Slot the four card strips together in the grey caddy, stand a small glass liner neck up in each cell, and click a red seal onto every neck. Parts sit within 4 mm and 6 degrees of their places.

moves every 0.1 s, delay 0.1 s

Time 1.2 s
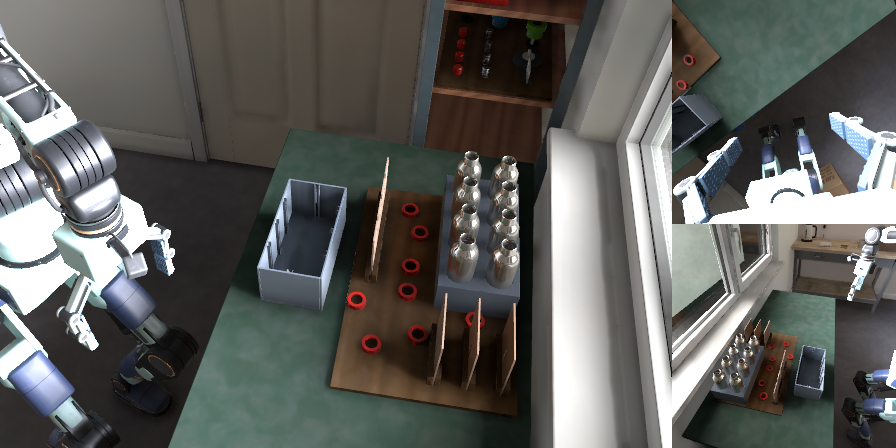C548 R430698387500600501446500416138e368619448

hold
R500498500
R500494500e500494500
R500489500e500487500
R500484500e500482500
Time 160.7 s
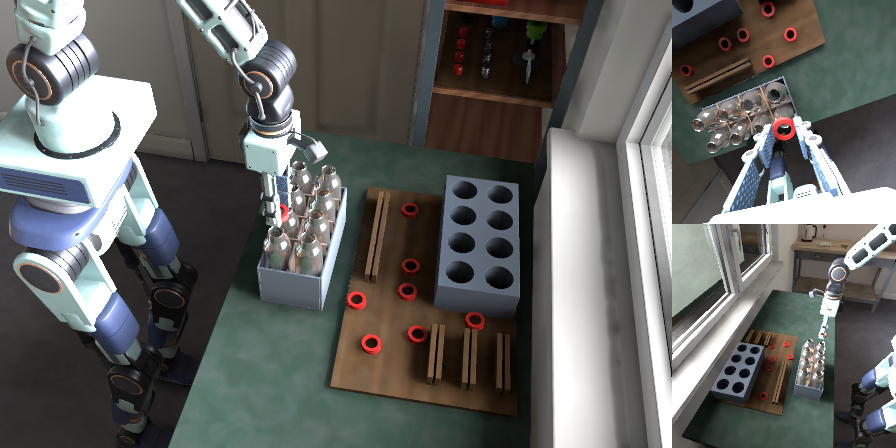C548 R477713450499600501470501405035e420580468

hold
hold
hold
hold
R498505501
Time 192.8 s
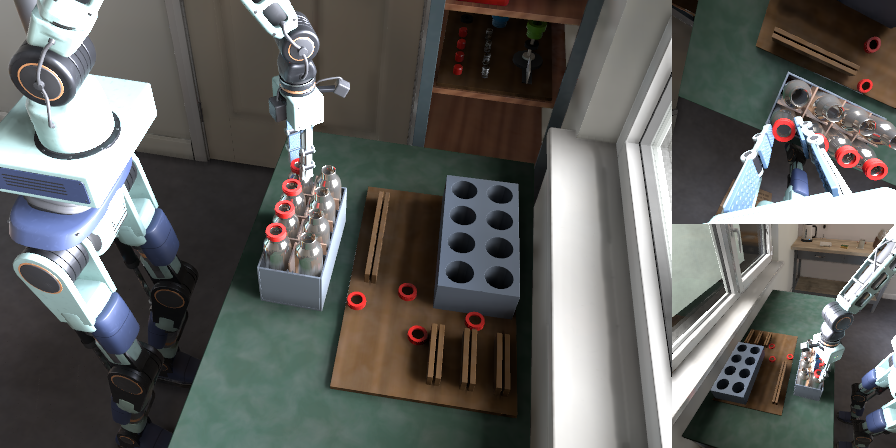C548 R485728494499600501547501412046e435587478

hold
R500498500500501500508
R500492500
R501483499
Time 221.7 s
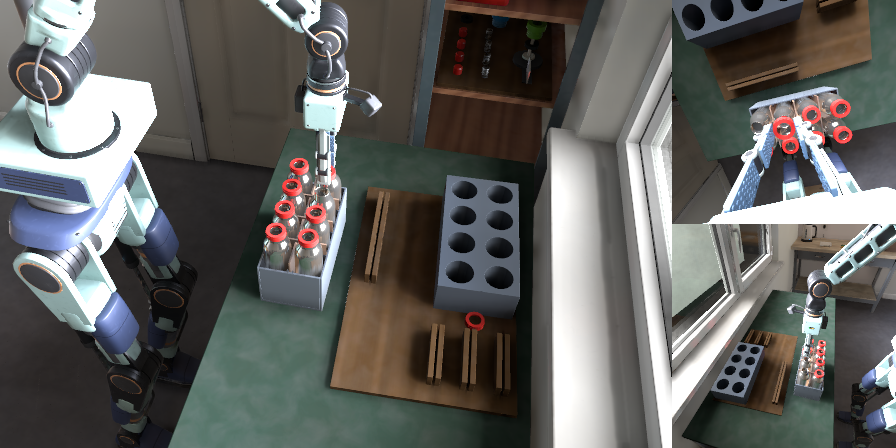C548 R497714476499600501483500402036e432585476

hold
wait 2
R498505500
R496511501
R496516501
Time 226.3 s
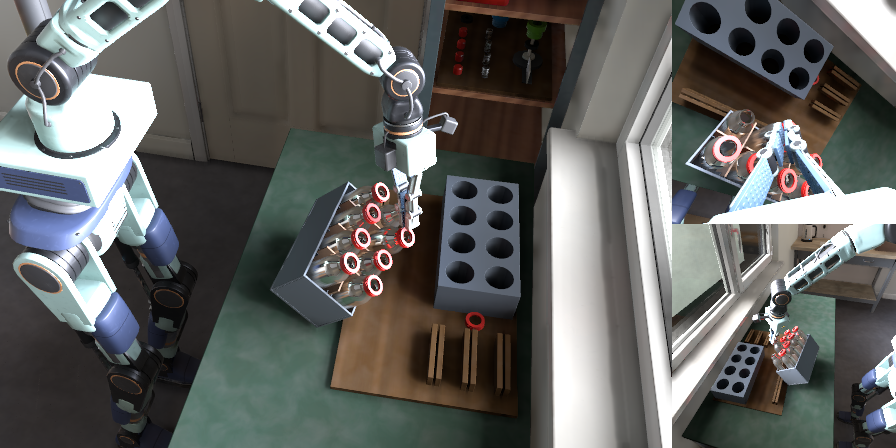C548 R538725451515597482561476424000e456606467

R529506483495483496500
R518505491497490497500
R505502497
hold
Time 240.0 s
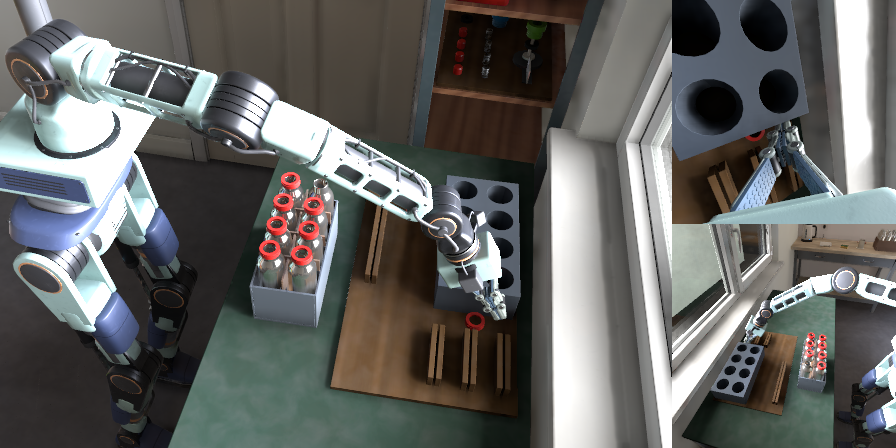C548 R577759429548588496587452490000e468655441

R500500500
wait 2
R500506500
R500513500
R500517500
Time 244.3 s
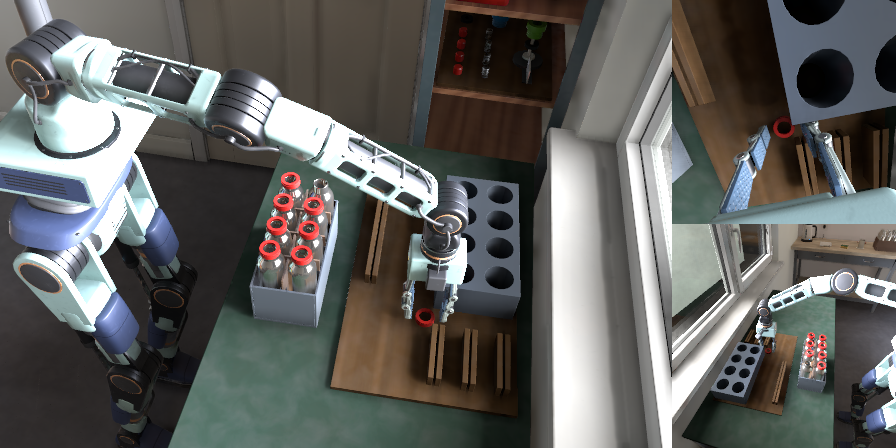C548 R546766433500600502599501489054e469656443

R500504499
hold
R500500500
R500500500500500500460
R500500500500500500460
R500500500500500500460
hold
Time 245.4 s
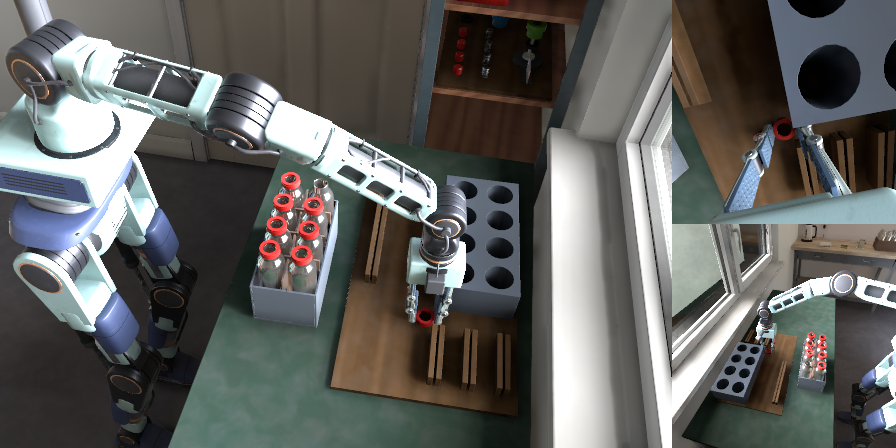C548 R546767433500600502599500489036e469657443

hold
hold
R500491500
R500482500
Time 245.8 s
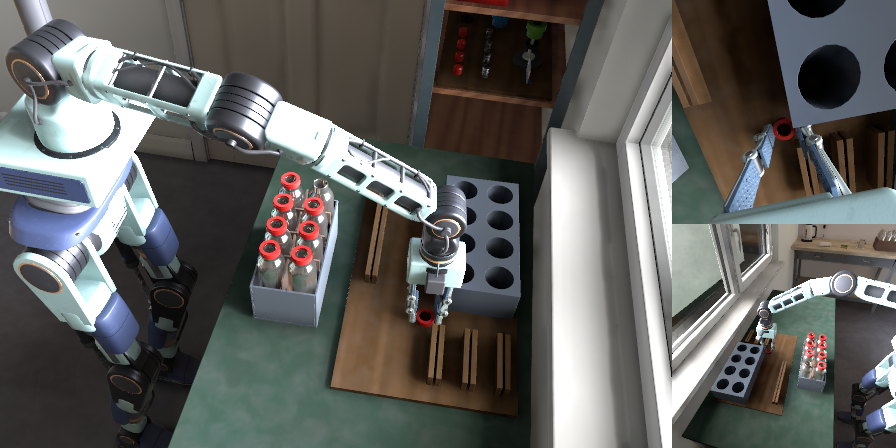C548 R546767433500600502599501489035e468655443

R499470501
R496463504500501500500
R491456509500503500500e489459496
R486455515500504501500e486457497
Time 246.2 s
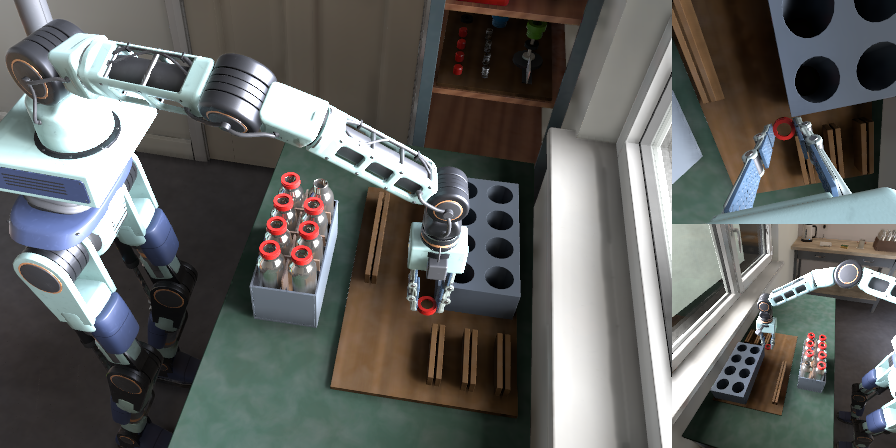C548 R545755433500600501599500489035e467646442

R480457520501506501500e484454501
R476461524501507501500
R473466527500508501500
R471470530501509501500
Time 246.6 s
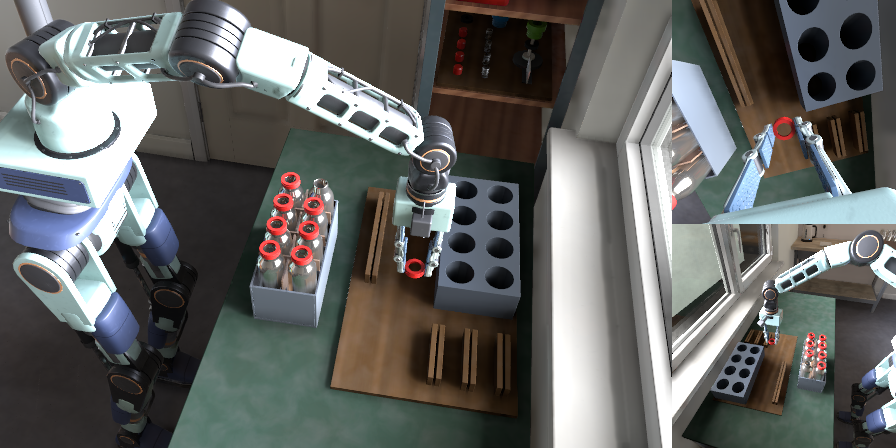C548 R537737442501600501598500480035e459625443

R469473532501509501500
R468475532501509501500
R468477533501510501500
R467478534501510501500
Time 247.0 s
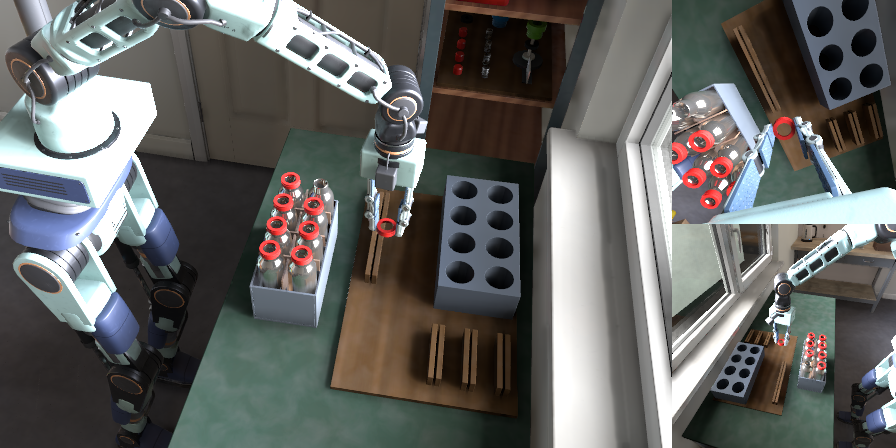C548 R522723457501600501594500465035e447602451

R467478535500510501500
R468479534500510501500
R468481534501510501500
R469485532501509501500
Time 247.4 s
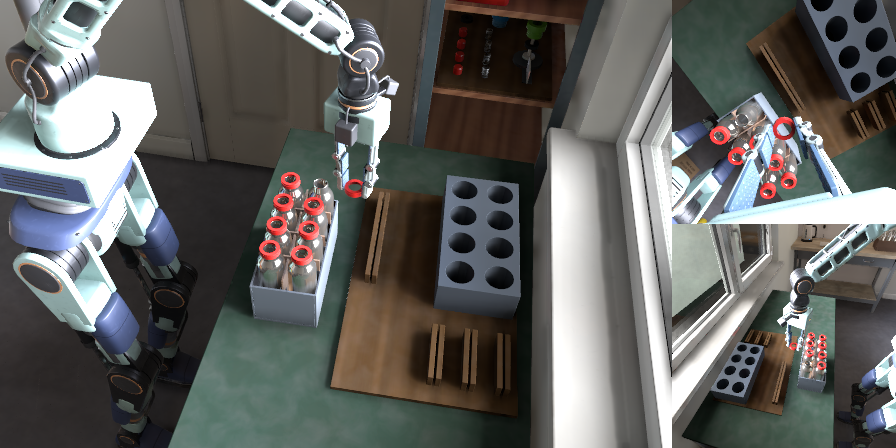C548 R507713472501600500587500451035e435590461

R474494527501508501500
R480502521500506501500
R489507512500503501500
R495508505501502501500
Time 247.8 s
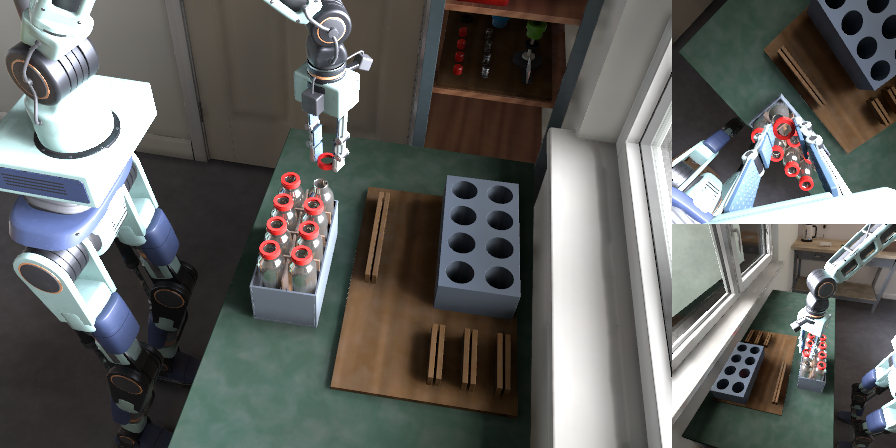C548 R497711482500600500582500443035e431585466

R498507501
R500505500500500500500
hold
hold
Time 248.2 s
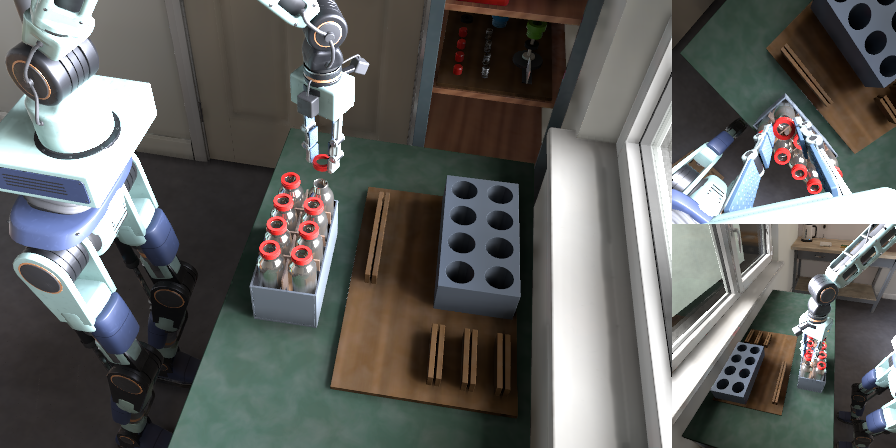C548 R496714483499600501581501441035e432586466

hold
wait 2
R499505499
R498511497
R498516497
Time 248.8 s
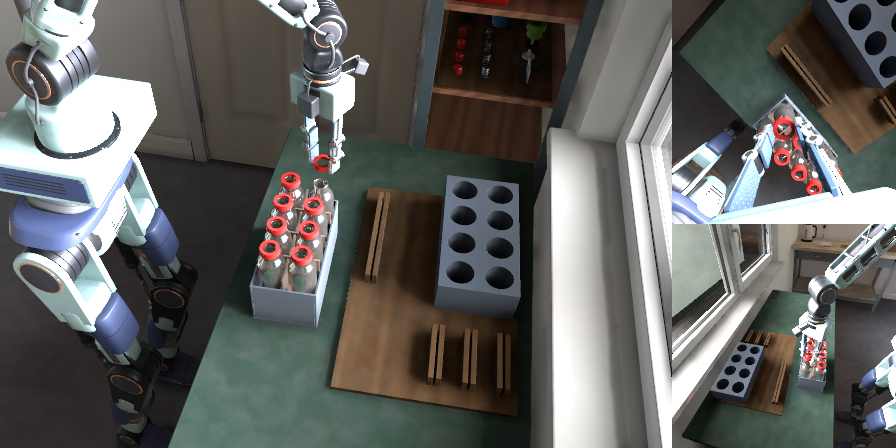C548 R495716483500600501581501441035e433587466

R498518498
R498517499
R499514499
R500511500
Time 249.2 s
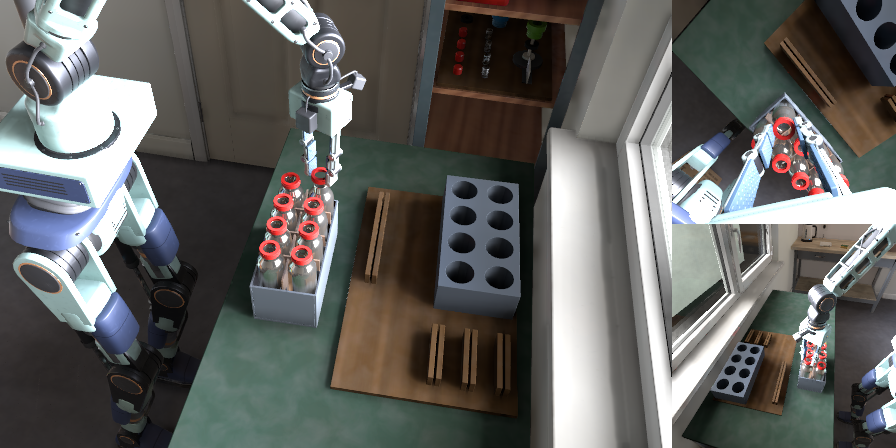C548 R495722482500600501581501441035e436589465

R501509501
R500508500
R500508499
R500507500
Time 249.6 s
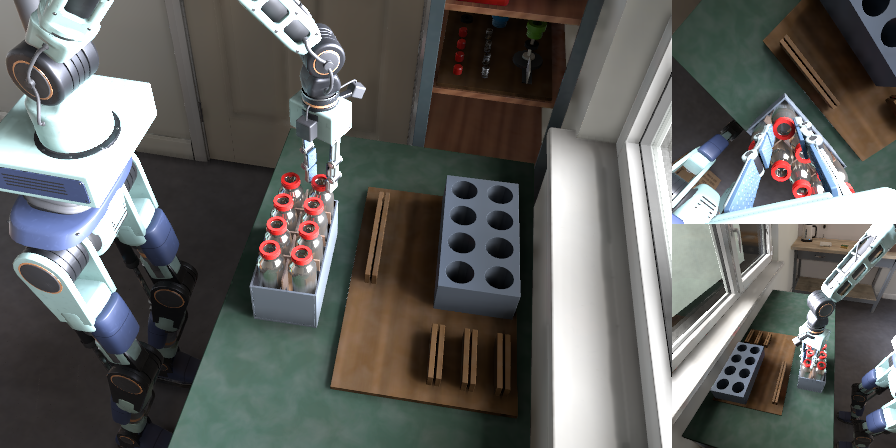C548 R495727482499600501581501441035e439591465

R499510500
R499513500
R499514500
hold
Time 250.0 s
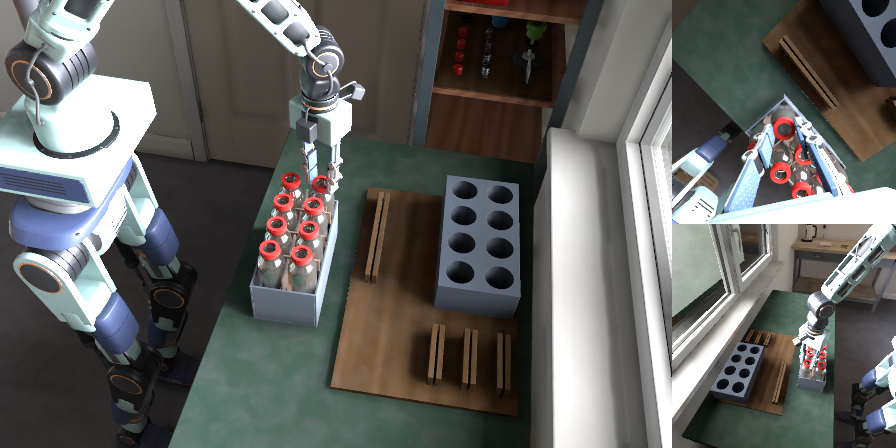C548 R495727482500600501581500441036e440591465

R498512500
hold
hold
R499505500
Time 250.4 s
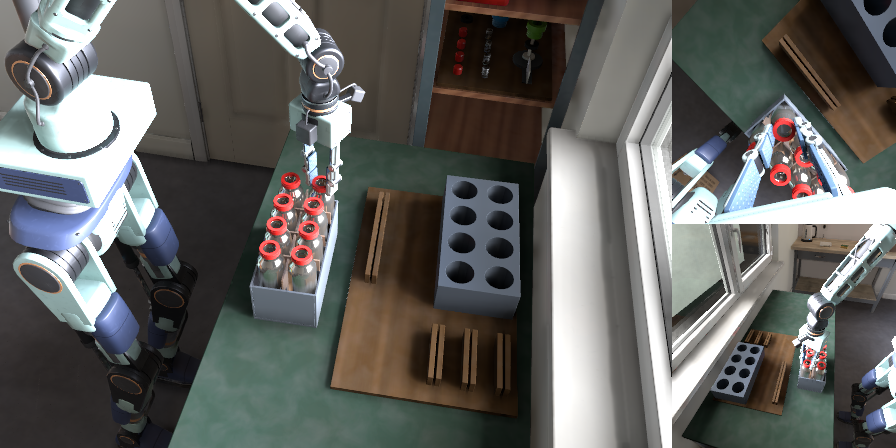C548 R495728482500600501581500441035e440592465

R499501500500500501511
R500500500
R500500501
hold
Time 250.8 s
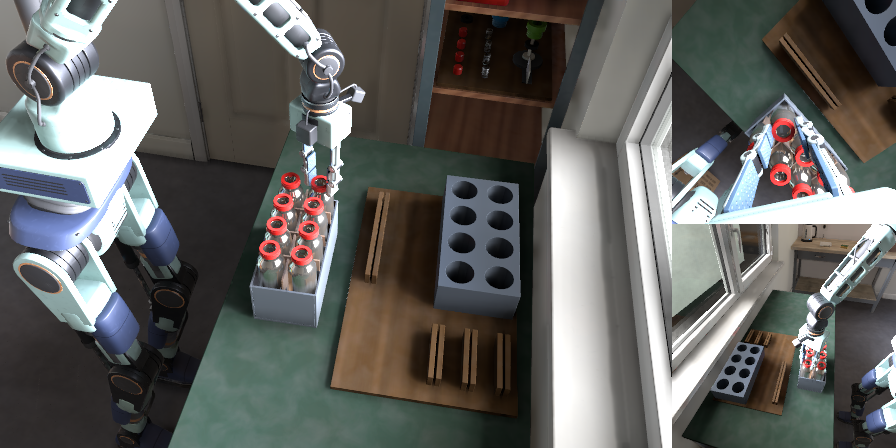C548 R495728482500600501581501441044e440592465

R500499500
R500494500
R500487500
R498479500
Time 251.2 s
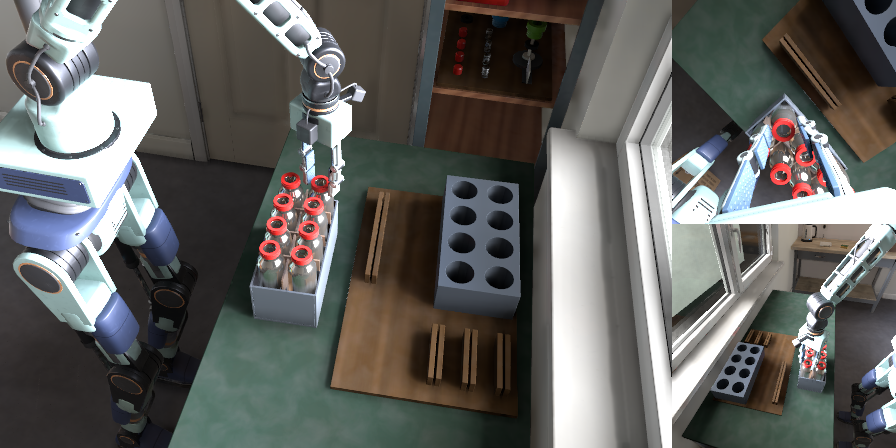C548 R495727482500600501581501441046e439591465

R495472499500500500537
R487467500
R478465500
R469470500
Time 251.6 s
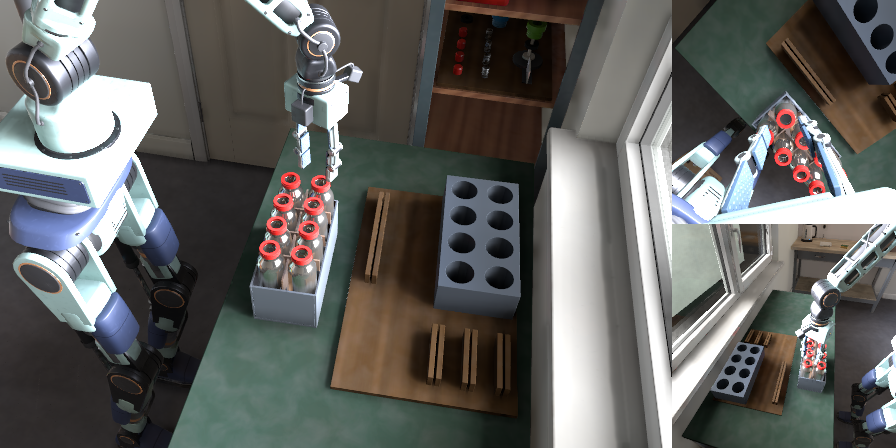C548 R492716482500600501581500441056e430585466

R464476500
R464482500
R468487500
R476493500
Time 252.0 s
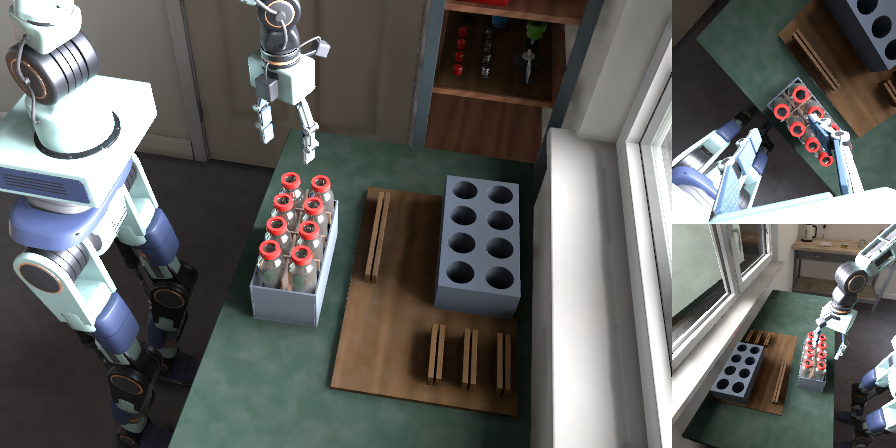C548 R478704482500600501581500441083e411577473

R485497500
R493499500
hold
R500500500
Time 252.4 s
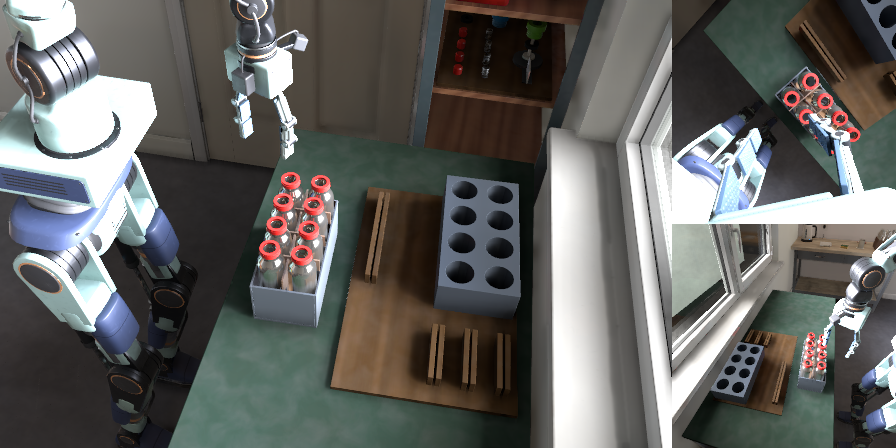C548 R470702482500600501581500441083e404574477

hold
hold
hold
hold
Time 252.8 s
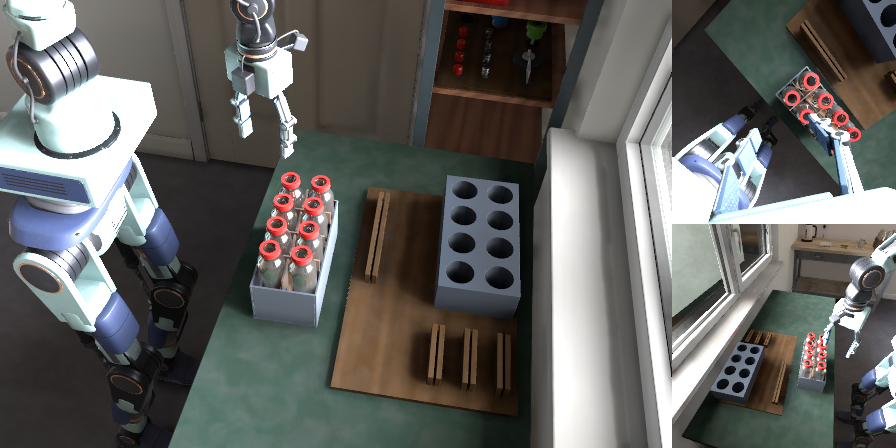C548 R470702482500600501581501441083e404574477

hold
hold
hold
hold
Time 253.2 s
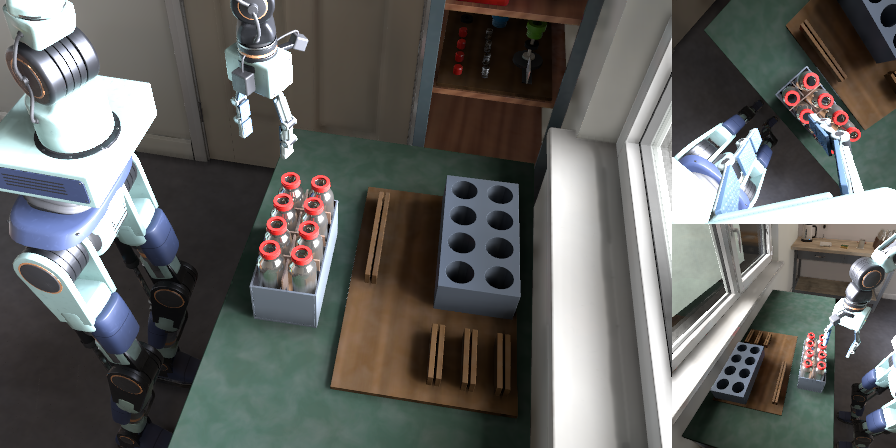C548 R470702482500600501581501441083e404574477

done
